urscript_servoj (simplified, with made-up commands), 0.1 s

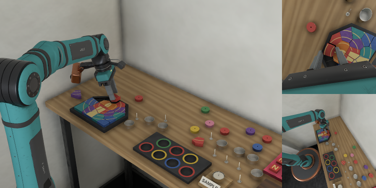R joints -25 -4 114 -15 69 -94, 575 176 54, 13 -20 -97, -84 -55 0, 42. Camera -423 -929 992, 61 58 -54, 67 -74 -3
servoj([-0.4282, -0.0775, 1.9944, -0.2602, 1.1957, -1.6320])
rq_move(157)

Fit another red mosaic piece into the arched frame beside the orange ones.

servoj([-0.4252, -0.0769, 1.9980, -0.2607, 1.1909, -1.6337])
rq_move(180)
